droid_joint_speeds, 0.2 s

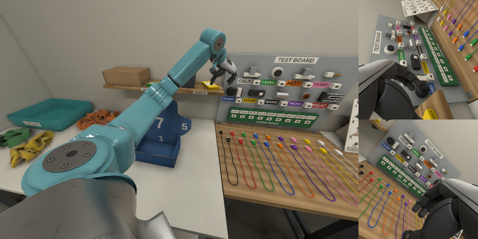R joints 67 40 -35 124 54 -80 28, 524 -126 1089, 29 19 -94, 79 51 35, 36, tips 15 22 124, 21 72 125, 5 72 126. L joints 92 46 -39 74 50 -86 -26, 653 433 1163, 26 46 -85, -89 46 -2, 76, tips 15 -2 124, 22 -92 126, 4 -92 125. Torso joints 268. Base. Head 54 34. Camera 136 72 1342, 49 67 -56, 81 -59 0

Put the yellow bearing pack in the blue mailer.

[0.00, 0.00, 0.00, 0.00, 0.00, 0.00, 0.00, 0.63, 0.000, 0.000, 0.000, 0.000, 0.000, 0.000, 0.000, 0.000, 0.000, 0.34, -0.20, -0.02, -1.25, -0.13, 0.42, -0.71, 0.21, 0.000, 0.000, 0.000, 0.000, 0.000, 0.000, 0.000, 0.000, 0.000, 0.000, 0.000, 0.000, 0.00, 0.00, 0.00]
